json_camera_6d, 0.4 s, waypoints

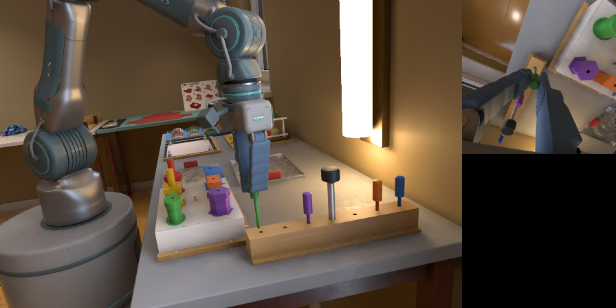R 36 54 566, 11 96 25, -32 -21 92, 14. Base. Camera 336, -11 -96 -26
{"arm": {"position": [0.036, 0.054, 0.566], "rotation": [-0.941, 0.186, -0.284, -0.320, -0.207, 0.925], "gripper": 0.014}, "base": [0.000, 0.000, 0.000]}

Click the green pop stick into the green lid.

{"arm": {"position": [-0.102, -0.009, 0.611], "rotation": [-0.907, 0.204, -0.368, -0.406, -0.194, 0.893], "gripper": 0.000}, "base": [0.000, 0.000, 0.000]}
